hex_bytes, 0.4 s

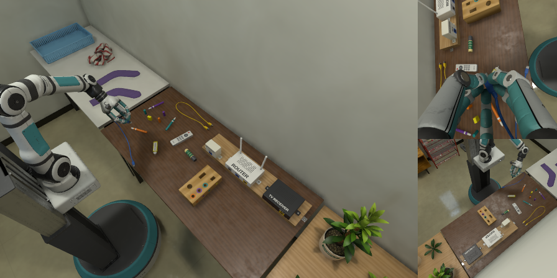R -486 971 880, 56 79 -24, -73 61 31, 17, tips 0 -14 147, 14 -5 147, 12 13 148, -12 13 148, -14 -4 146. Base. Camera 2049, -4 80 60, 100 5 0

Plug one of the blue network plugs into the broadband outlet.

7BE6696C280E76573CE078008008008008008007E67F87E681B7F27E5800800800800800800
